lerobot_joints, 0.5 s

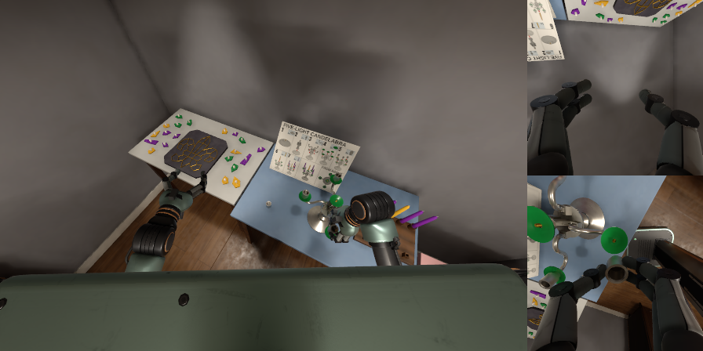R joints -22 15 137 16 -109 -168, 293 -257 1049, 6 4 -100, -100 0 -6, 19, tips 0 -18 144, 12 17 146, -12 18 146. L joints -36 12 136 0 -25 -90, 450 244 1176, 96 -8 -25, 13 98 17, 68, tips 0 43 146, 12 -41 147, -12 -42 147. Torso joints 935. Base. Camera 120 -1 1683, 54 -1 -84, -2 -100 0
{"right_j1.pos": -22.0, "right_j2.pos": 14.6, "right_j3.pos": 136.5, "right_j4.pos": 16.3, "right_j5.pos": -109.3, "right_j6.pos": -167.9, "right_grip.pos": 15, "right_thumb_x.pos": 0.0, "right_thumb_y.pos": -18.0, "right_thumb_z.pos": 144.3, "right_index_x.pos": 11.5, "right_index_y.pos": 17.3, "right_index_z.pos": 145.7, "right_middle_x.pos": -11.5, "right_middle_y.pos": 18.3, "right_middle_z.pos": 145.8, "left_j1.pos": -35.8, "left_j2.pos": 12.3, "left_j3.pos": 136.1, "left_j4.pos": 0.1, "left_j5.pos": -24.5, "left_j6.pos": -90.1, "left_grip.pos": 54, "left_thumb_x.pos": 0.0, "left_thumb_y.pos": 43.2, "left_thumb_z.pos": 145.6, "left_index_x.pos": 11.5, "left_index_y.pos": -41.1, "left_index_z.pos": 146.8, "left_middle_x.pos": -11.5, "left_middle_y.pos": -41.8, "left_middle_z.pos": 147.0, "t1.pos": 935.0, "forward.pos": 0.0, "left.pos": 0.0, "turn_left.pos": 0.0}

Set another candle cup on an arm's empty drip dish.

{"right_j1.pos": -22.2, "right_j2.pos": 11.8, "right_j3.pos": 133.7, "right_j4.pos": 13.3, "right_j5.pos": -106.9, "right_j6.pos": -168.7, "right_grip.pos": 3, "right_thumb_x.pos": 0.0, "right_thumb_y.pos": 1.2, "right_thumb_z.pos": 136.2, "right_index_x.pos": 11.5, "right_index_y.pos": 1.8, "right_index_z.pos": 139.9, "right_middle_x.pos": -11.5, "right_middle_y.pos": 1.6, "right_middle_z.pos": 139.0, "left_j1.pos": -35.8, "left_j2.pos": 12.4, "left_j3.pos": 136.1, "left_j4.pos": 0.2, "left_j5.pos": -24.5, "left_j6.pos": -90.1, "left_grip.pos": 54, "left_thumb_x.pos": 0.0, "left_thumb_y.pos": 43.5, "left_thumb_z.pos": 145.5, "left_index_x.pos": 11.5, "left_index_y.pos": -41.4, "left_index_z.pos": 146.9, "left_middle_x.pos": -11.5, "left_middle_y.pos": -42.1, "left_middle_z.pos": 147.0, "t1.pos": 935.0, "forward.pos": 0.0, "left.pos": 0.0, "turn_left.pos": 0.0}
